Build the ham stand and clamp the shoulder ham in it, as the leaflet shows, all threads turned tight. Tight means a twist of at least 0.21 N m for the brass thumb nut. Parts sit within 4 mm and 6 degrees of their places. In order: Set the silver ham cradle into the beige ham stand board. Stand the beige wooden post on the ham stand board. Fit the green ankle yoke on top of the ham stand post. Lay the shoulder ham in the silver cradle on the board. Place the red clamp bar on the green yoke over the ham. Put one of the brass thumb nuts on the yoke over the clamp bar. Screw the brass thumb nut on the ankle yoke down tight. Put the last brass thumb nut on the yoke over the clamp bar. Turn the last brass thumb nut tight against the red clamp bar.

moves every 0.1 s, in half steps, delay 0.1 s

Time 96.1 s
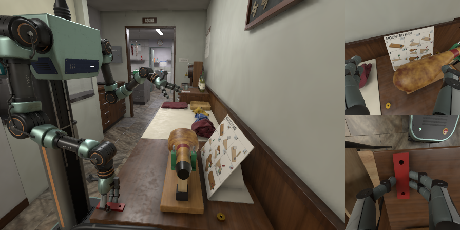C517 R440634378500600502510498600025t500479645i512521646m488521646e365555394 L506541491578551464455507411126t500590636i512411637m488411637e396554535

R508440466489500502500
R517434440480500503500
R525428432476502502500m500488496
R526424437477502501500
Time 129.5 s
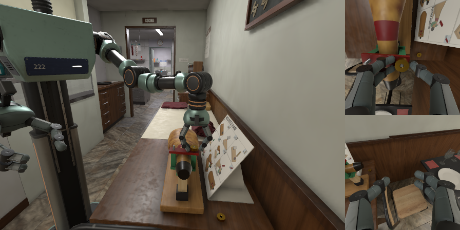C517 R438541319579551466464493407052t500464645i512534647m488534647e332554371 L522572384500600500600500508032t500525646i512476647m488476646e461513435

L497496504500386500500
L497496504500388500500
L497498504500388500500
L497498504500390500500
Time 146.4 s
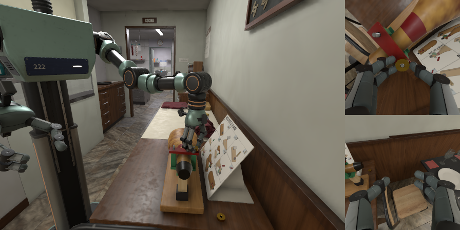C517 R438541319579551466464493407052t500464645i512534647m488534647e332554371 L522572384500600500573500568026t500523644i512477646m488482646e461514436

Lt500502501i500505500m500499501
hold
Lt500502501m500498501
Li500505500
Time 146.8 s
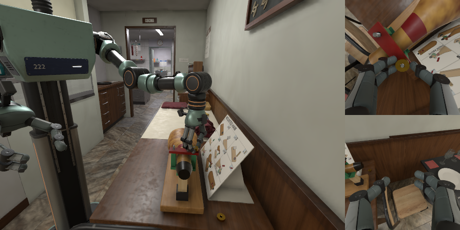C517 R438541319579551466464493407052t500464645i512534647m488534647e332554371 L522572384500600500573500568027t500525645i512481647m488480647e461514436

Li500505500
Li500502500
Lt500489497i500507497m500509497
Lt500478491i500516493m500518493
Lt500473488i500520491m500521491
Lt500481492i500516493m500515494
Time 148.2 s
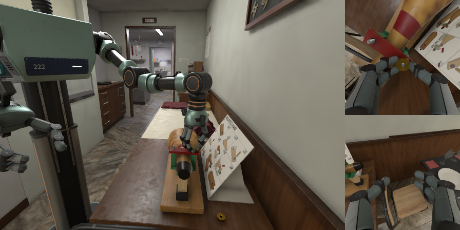C517 R438541319579551466464493407052t500464645i512534647m488534647e332554371 L522572384499600500588501547018t500520644i512483646m488487645e461513435

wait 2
Lt500484494i500515494m500510496
Lt500498500i500502500m500501500
Lt500501500i500499500m500499500
Lt500502500i500498500m500498500
Lt500503499i500497499m500497499
Lt500503499i500497499m500497499
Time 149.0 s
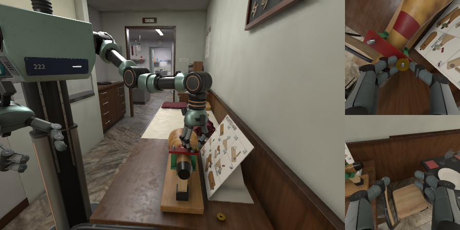C517 R437541319579551466464493407052t500464645i512534647m488534647e332554371 L522571384500600500588500547024t500523645i512480647m488484646e461513435

Lt500503500i500497500m500497500
Lt500501500m500498500
Lt500498500
Lt500499500i500497500m500496500
Lt500500501m500495501
hold
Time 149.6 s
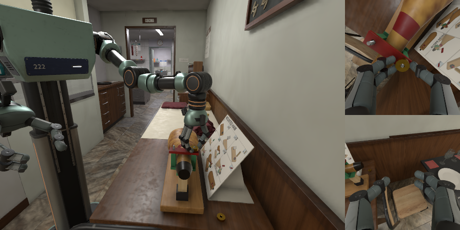C517 R438541319579551466464493407052t500464645i512534647m488534647e332554371 L522571384500600500588500547030t500524644i512476647m488479646e461513435

Lt500501501m500497501
Lt500496501i500505500m500504501
Li500505500
Lt500495500i500505500m500505500
Li500505500m500506500
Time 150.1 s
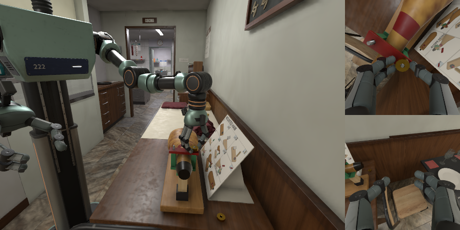C517 R438541319579551466464493407052t500464645i512534647m488534647e332554371 L522571384500600500588500547026t500522646i512479647m488480647e461513435

Lt500500499i500505500m500506500
Li500502500
Lt500493498i500503499m500504499
Lt500480493i500512495m500511495
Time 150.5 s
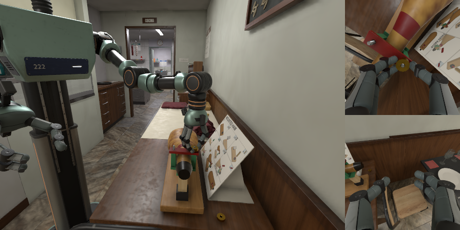C517 R437541319579551466464493407052t500464645i512534647m488534647e332554371 L522571384500600500588500547022t500522645i512482647m488484647e461513435

Lt500470486i500520491m500519490
Lt500468484i500523490m500523489
L498496502500508500500i500523490
L498496502500526498500i500524490
L498496502498532498500
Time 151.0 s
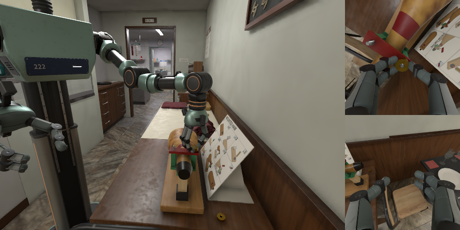C517 R438541319579551466464493407052t500464645i512534647m488534647e332554371 L522572384499600500590500543018t500519645i512482646m488485646e461513435

L498496502498518500500
hold
L497496504
hold
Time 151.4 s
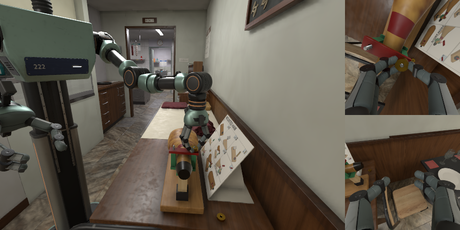C517 R438541319579551466464493407052t500464645i512534647m488534647e332554371 L522572384500600500595500532017t500518645i512482646m488485646e461514436

hold
hold
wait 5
L495494503500510500500
L495494503500518500500
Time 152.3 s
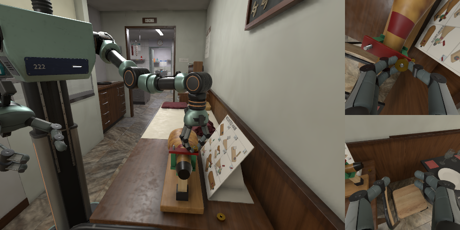C517 R438541319579551466464493407052t500464645i512534647m488534647e332554371 L522572384500600500595500531017t500518645i512482646m488485646e461514436

L497496504
L497496504500506500500
hold
hold
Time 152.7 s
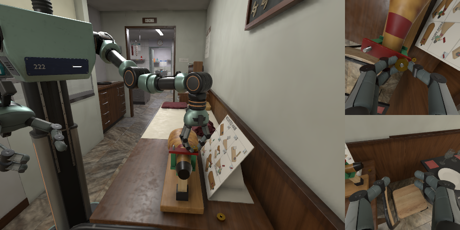C517 R438541319579551466464493407052t500464645i512534647m488534647e332554372 L522572384500600500597501525017t500518645i512482646m488485646e461513435

Lt500471485i500525489
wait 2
L497496504500518498500
L497496504500532498500
L497496504500524500500
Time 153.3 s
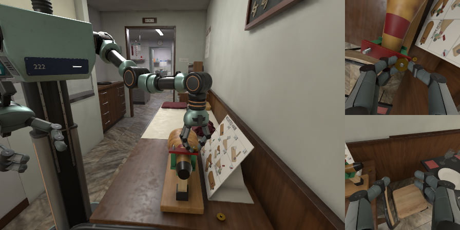C517 R438541319579551466464493407052t500464645i512534647m488534647e332554371 L522572384500600500599500514017t500518645i512482646m488486646e461514435

hold
L497496505
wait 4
Lt500485494i500514495m500511496
Lt500501500i500501500m500501500
Lt500501500i500499500m500499500
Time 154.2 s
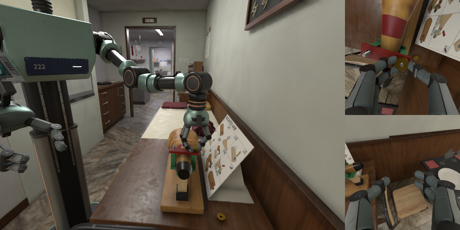C517 R438541319579551466464493407052t500464645i512534647m488534647e332554371 L522571384500600500599500511019t500519645i512481647m488486646e461513435

Lt500502500i500498500m500497500
Lt500502500i500497500m500496500
L497498505500502500500t500505500i500495500m500491500
Lt500506500m500491500
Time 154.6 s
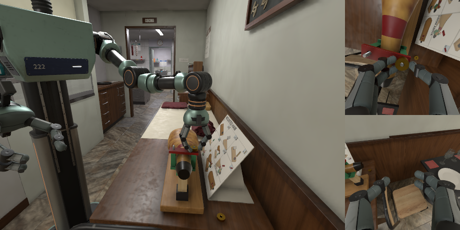C517 R437541319579551466464493407052t500464645i512534647m488534647e332554371 L522571384500600500600500510027t500523645i512478647m488481647e461513435

Lt500504500m500491500
Lt500501500m500497500
hold
hold
Lm500501500
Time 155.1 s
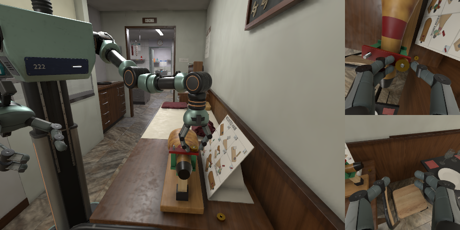C517 R438541319579551466464493407052t500464645i512534647m488534647e332554371 L522571384500600500600500510035t500526645i512475647m488475647e461513435

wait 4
L498498502
hold
hold
hold
L498466502498494500500t500507500i500493499m500493500
L497438504495482497500
L495444505487450493500i500494500m500494500
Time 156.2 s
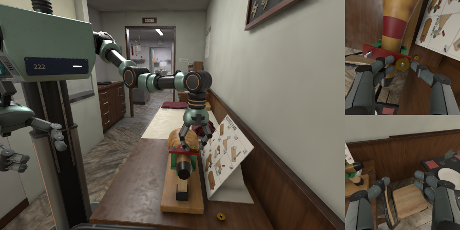C517 R438541319579551466464493407052t500464645i512534647m488534647e332554371 L522567384500600499599500513040t500529645i512472647m488472647e460515436

L492462509481420492500
L491470514477406493500
L488474516473404494500
L486476518470406498500
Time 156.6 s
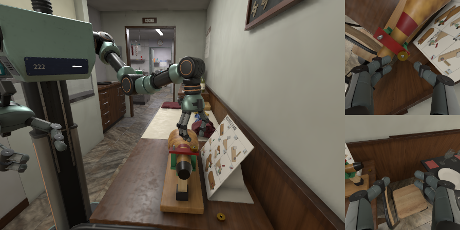C517 R437541319579551466464493407052t500464645i512534647m488534647e332554371 L521558385511599487575501566048t500533645i512468647m488468647e454526441

L484476519467406499500
L483478523465406503500
L481480525460410504500
L478480526456410507500
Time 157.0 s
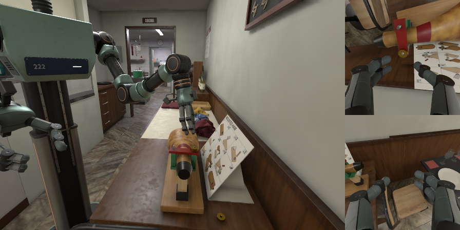C517 R438541319579551466464493407052t500464645i512534647m488534647e332554371 L518554389524593474515523596048t500533645i512468647m488468647e446537447

L476482528453410511500
L475482530450414514500
L475484532446416515500
L475484532445422519500
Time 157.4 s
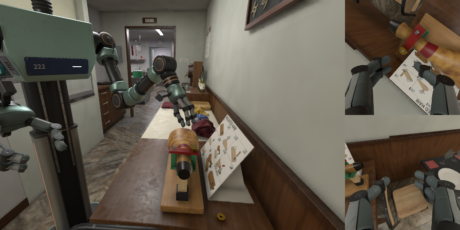C517 R438541319579551466464493407052t500464645i512534647m488534647e332554371 L513550395539584462453553570048t500533645i512468647m488468647e435546456

L473484531440424522500
L475484534435428525500
L474484535433432529500
L475484534432438531500
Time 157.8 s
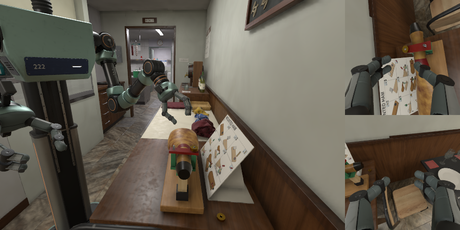C517 R438541319579551466464493407052t500464645i512534647m488534647e332554371 L508546401550571451420560505048t500533645i512468647m488468647e426552469

L475484532429442534500
L478484528431450535500
L481484523442462531500
L487488516458474526500
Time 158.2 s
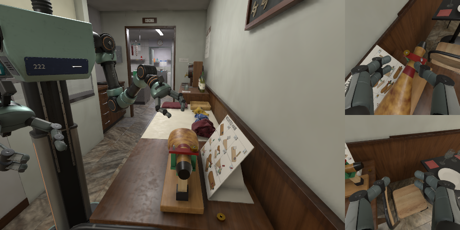C517 R437541320579551466464493407052t500464645i512534647m488534647e332554371 L503542407556557440418526448048t500533645i512468647m488468647e421554487

L492492509470484518500
L497496505484492509500
L498498502
hold
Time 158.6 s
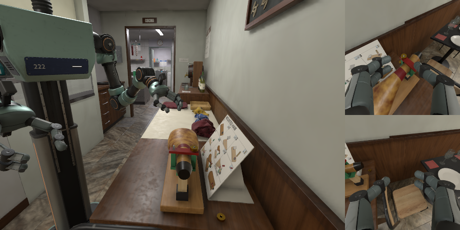C517 R438541320579551466464493407052t500464645i512534647m488534647e332554371 L502541409557551436423506437048t500533645i512468647m488468647e421553493

hold
hold
B501500505
B502500514
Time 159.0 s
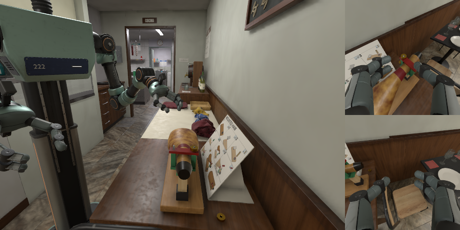C517 R438541320579551466464493407052t500464645i512534647m488534647e333554371 L502541409557551436423506436048t500533645i512468647m488468647e420554493

B503500525
B505501534
B507501543
B508501552
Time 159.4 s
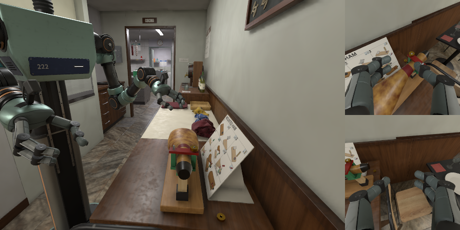C517 R452541327582551474474493404052t500464645i512534647m488534647e342554368 L507541422563551442430507429048t500533645i512468647m488468647e417554498

B509501560
B509502565
B510502570
B511501575
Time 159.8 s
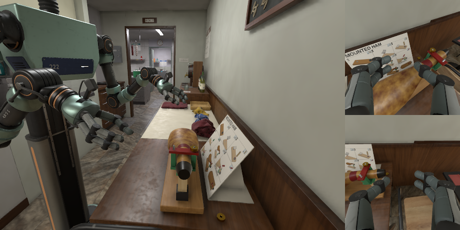C517 R477541346585551491493493400052t500464645i512534647m488534647e361554365 L512541450573551455445506417048t500533645i512468647m488468647e409554507

B511501577
B511502579
B512502579
B511502577
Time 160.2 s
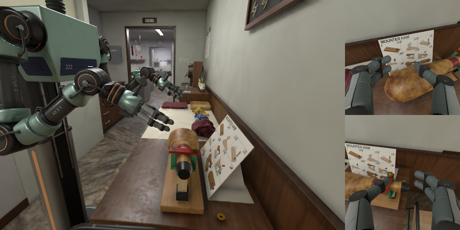C517 R502541375585551511517493402052t500464645i512534647m488534647e385554365 L511541484582551474466506406048t500533645i512468647m488468647e397554515

B511502576
B510501571
B510501565
B509501560
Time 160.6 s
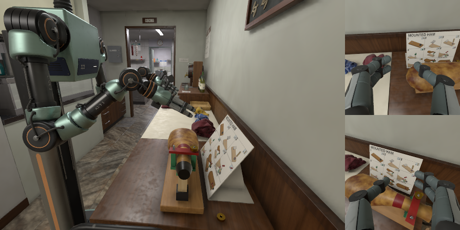C517 R518541406581551530538493408052t500464645i512534647m488534647e406554371 L503541515585551493488506401048t500533645i512468647m488468647e385553520

B508501554
B506501544
B505501536
B504500526
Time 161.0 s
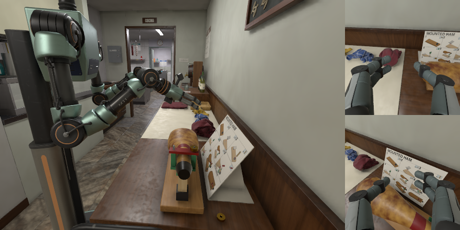C517 R524541428576551541551493414052t500464645i512534647m488534647e418554377 L494541533586551505502506400048t500533645i512468647m488468647e377553521

B502500516
B502500507
B509497501
L497498499 B523491500
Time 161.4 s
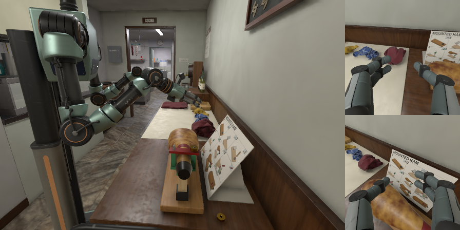C517 R525540432575551543553493416052t500464645i512534647m488534647e422554378 L492541537586551507505506400048t500533645i512468647m488468647e377554521

B535485500
B538484500
B533487500
B519492500
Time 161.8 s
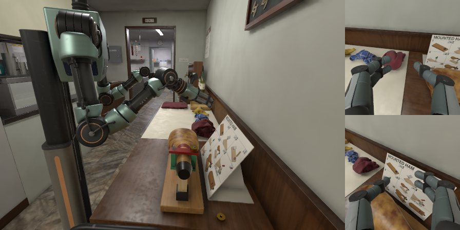C517 R545542431574552543554494416052t500464645i512534647m488534647e439554377 L511542535585552508505507400048t500533645i512468647m488468647e393554520

hold
hold
hold
hold
